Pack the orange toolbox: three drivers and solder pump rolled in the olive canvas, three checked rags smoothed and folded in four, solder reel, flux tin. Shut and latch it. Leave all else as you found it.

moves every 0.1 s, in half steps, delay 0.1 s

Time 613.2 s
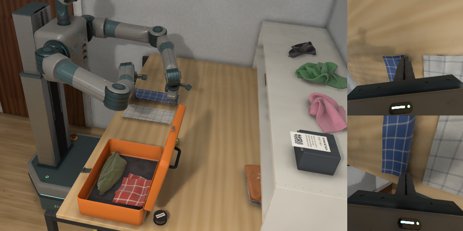C535 R463767669509590543482544412003e454696556 L522767657509590543483544412003e493688708

L498498501
hold
R497498504500498500513 L498498501500500500513
hold
hold
hold
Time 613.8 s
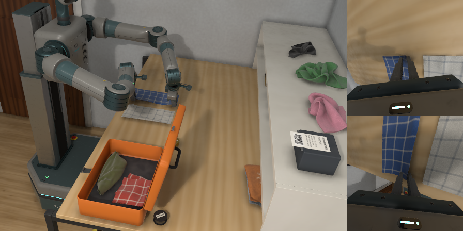C535 R463767669509590544483544412016e454696556 L522767657508590543483544412016e493688708

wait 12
L497498504
R501498502
hold
hold
hold
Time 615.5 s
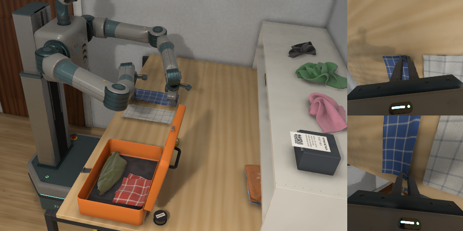C535 R463767669509590544483544412016e454695556 L522767657508590543483544412016e493688708

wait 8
R498498501498498501500 L496496502
R498494501 L496494502498500501500
R497490499496500500500 L497488499
R499484498496500500500e506474506 L498484496496500500500
R497478495494500501500e506470506 L497478495494500501500
R497474495494500501500e506464506 L497474495492500502500
